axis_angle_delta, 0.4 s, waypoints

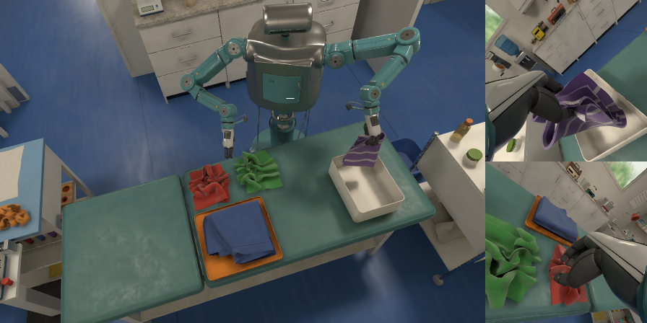R 464 -210 846, 10 1 -99, 99 6 10, 27, tips 15 26 124, 21 68 125, 4 68 125. L 408 430 1012, 2 1 -100, -88 -48 -2, 6, tips 10 -35 124, 22 -55 125, 4 -58 125. Base. Camera 1376 145 2253, -52 -17 -84, -21 98 -7

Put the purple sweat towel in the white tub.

right thumb: 0.0 0.1 0.0; index: 0.0 0.0 0.0; middle: 0.0 -0.1 0.0
left position: -0.2 -0.2 -1.1; rotation: 0.49 -0.47 -0.74 0.5; gripper: 0.0; thumb: 0.9 -3.1 -1.4; index: -0.2 1.8 -0.9; middle: 0.0 1.2 -0.5
base: -0.1 0.1 0.0
